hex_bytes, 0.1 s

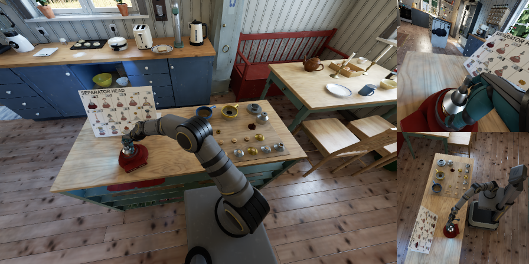R -384 623 376, -27 91 -32, -77 -1 63, 44, tips 13 0 104, 12 78 105, 5 36 62. Base. Head -8 52. Camera 724, 0 79 62, 100 0 0

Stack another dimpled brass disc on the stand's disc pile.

7EA7C179B800800800738800800800800800800800800800800800800800800
